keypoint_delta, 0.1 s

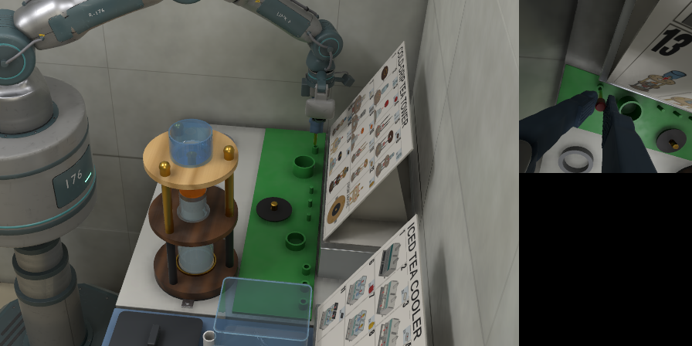R 165 1114 1575, 0 100 -1, -6 -1 -100, 15. Base. Camera 1213, 1 63 78, 100 -2 0

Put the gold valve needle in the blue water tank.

R482459474502500494498500504 B500500500
